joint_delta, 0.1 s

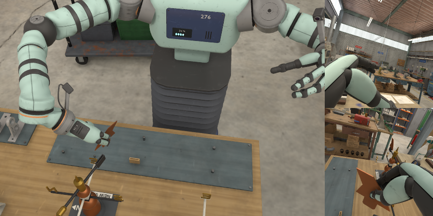R joints 83 65 -71 74 163 -87 -6, 519 -205 282, -41 24 -88, 49 87 1, 0, tips 13 36 104, 19 45 105, 5 43 105. L joints 54 77 -10 115 87 -43 93, 506 196 564, 34 -89 -29, -88 -20 -42, 81, tips 13 10 103, 18 -89 104, 3 -89 105. Torso joints 283. Base. Camera 943 23 997, -61 -9 -79, -15 99 0

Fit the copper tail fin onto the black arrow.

R469402592324509318492500t504533479i497483491m498482488 L499502503502502500501500 B500500500
